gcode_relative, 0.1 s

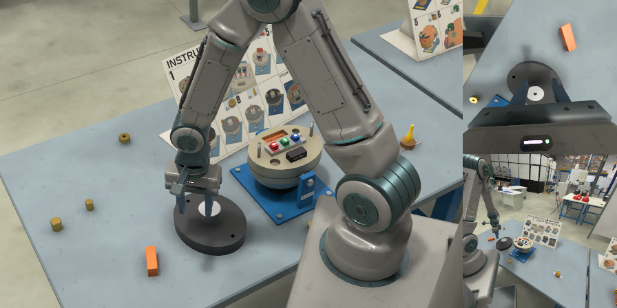R 424 -70 113, 0 -1 -100, 99 11 0, 48. Base. Camera 82 771 1079, 22 -71 -66, -95 -30 1

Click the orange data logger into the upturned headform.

G91 G1 X14.9 Y18.2 Z-10.9 A0.0 B0.1 C4.1 S47.9
